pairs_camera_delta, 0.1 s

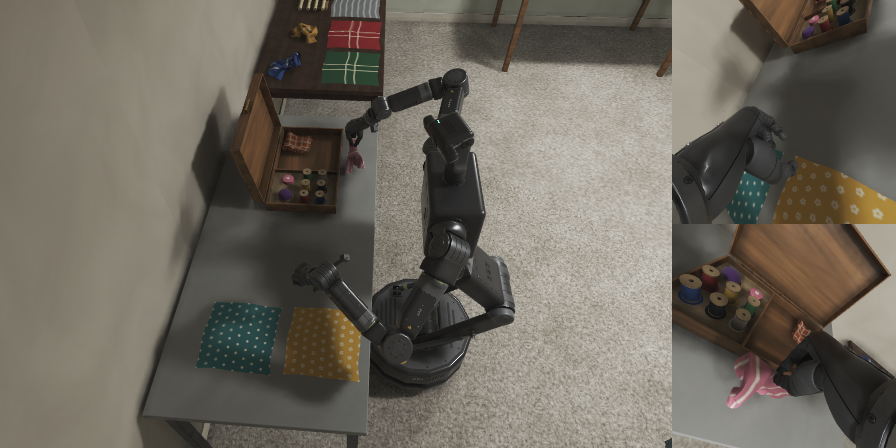R 75 -351 2047, -2 62 78, -99 -13 7, 0, tips 16 38 125, 17 51 125, 6 45 63, -11 43 56, -22 42 51. L -89 206 1603, 2 62 78, 66 58 -48, 23, tips 15 -20 124, 15 -73 125, 6 -44 74, -9 -40 66, -21 -39 60. Base. Camera 2336, -2 -62 -78

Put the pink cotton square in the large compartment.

R: position x=-3 y=+0 z=+1 rotation rx=+0.0 ry=+0.2 rz=-0.1 thumb thumb_x=+2 thumb_y=+31 thumb_z=-14 index index_x=+6 index_y=-30 index_z=-16 middle middle_x=+0 middle_y=+0 middle_z=+0 ring ring_x=+0 ring_y=+0 ring_z=+0 little little_x=+0 little_y=+0 little_z=+0 | L: position x=+0 y=+0 z=+0 rotation rx=+0.1 ry=+0.1 rz=+0.0 thumb thumb_x=+0 thumb_y=+0 thumb_z=+0 index index_x=+0 index_y=+0 index_z=+0 middle middle_x=+0 middle_y=+0 middle_z=+0 ring ring_x=+0 ring_y=+0 ring_z=+0 little little_x=+0 little_y=+0 little_z=+0 | base forward=+0 left=+0 turn_left=+0.0
